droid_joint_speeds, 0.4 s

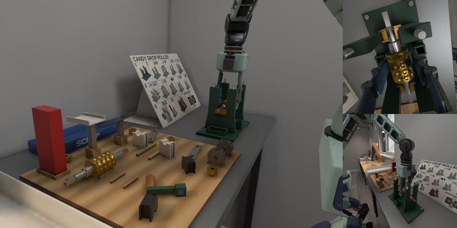R joints 22 34 -27 101 20 50 32, 400 -335 105, 1 1 -100, -100 0 -1, 53. Torso joints 327. Base. Camera 150 548 312, 47 -84 -28, -87 -49 3

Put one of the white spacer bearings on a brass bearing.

[-0.06, -0.22, -0.08, -0.14, -0.15, 0.34, 0.06, 0.62, 0.000, 0.000, 0.000, 0.000]
